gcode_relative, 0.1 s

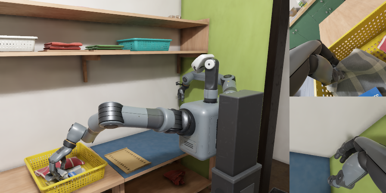R 701 -419 275, 0 0 -100, 91 -42 0, 45, tips 17 16 124, 26 78 124, 6 78 125, -15 78 121. L 422 658 93, -1 0 -100, 13 -99 0, 2, tips 17 -35 124, 24 -54 126, 6 -54 125, -13 -56 122. Base. Camera -602 804 663, 82 -53 -20, -55 -84 -2

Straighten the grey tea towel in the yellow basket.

T2 G91 G1 X-0.2 Y1.0 Z0.3 A0.0 B0.0 C0.0 S49.5
T2 M100 (thumb) 0.1 3.6 -0.8
T2 M100 (index) 0.2 -1.7 -0.2
